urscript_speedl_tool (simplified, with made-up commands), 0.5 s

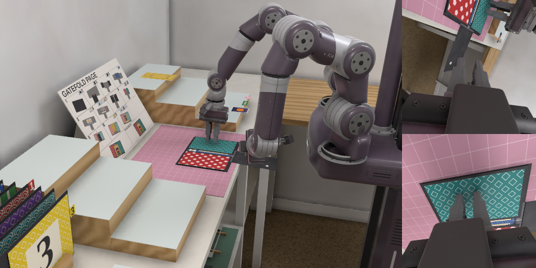R 53 689 1483, -4 100 1, 96 5 -26, 17. L 160 605 1227, -6 51 86, -4 -86 51, 17. Base. Camera 713, 1 41 91, 100 -2 0

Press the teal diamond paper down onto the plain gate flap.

right: speedl(in_tool([0.000, -0.066, 0.022, 0.00, 0.00, 0.00]), a=5)
right: rq_move(208)
left: speedl(in_tool([0.000, 0.000, 0.000, 0.00, 0.00, 0.00]), a=5)
left: rq_move(208)
set_base([0.000, 0.000, 0.000])
